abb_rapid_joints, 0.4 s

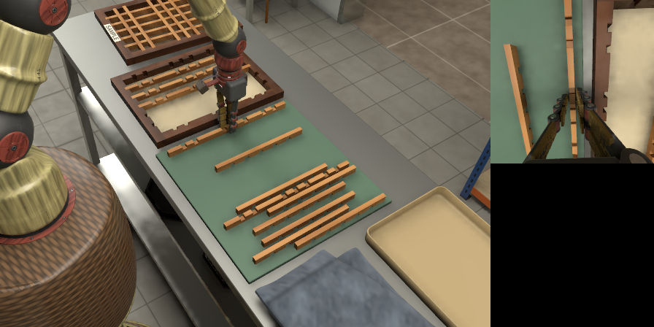R joints -1 38 35 79 2 28 16, 622 26 37, 1 0 -100, 30 96 0, 18. Torso joints 368. Base. Camera -195 -665 1056, 53 41 -74, 64 -77 3
MoveAbsJ [-0.6,37.6,34.7,79.5,1.7,28.0,16.4], vmax, fine, tool0;
g_MoveTo 18.3;
Set_torso [367.5];
Set_base [0.0,0.0,0.0];

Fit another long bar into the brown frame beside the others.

g_MoveTo 0.3;
